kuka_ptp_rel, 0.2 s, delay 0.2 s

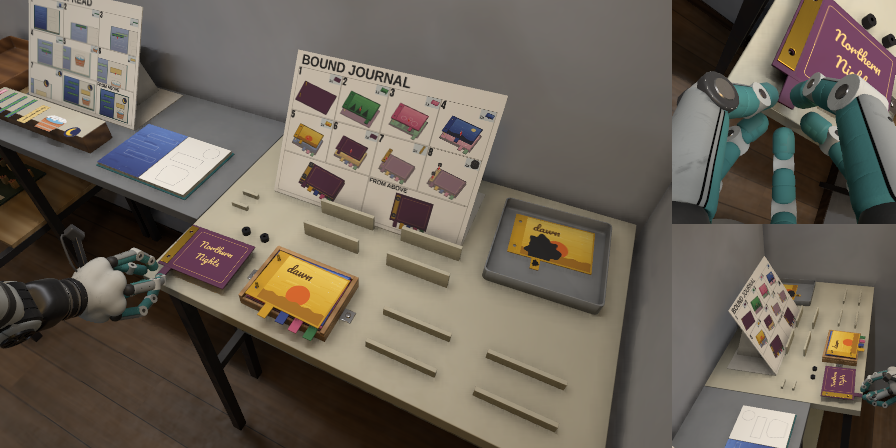R joints -71 32 119 74 -37 71, 387 511 36, 72 33 -62, 22 -94 -24, 26, tips 0 -21 147, 20 -6 147, 13 17 146, -13 17 146, -20 -6 146. Torso joints 579. Base. Camera 346 -121 703, 41 56 -72, 78 -62 -3

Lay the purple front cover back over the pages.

PTP_REL {A1 0.92, A2 0.65, A3 -1.08, A4 -0.72, A5 0.92, A6 -0.85}
